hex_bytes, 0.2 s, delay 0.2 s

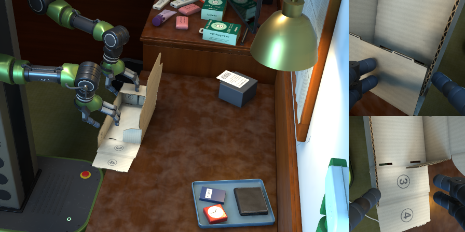R -188 1141 1432, 47 86 19, 88 -44 -19, 63, tips 0 -41 145, 12 40 146, -12 40 146. L -139 1185 1691, 44 90 -3, -90 44 4, 65, tips 0 39 145, 12 -44 146, -12 -43 146. Base. Camera 1955, 3 61 79, 100 -4 0

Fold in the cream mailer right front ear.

7CC8CF8B78308E86977FA80080080080080080080080080080080080080080080099B800800800800800800800800800800800800
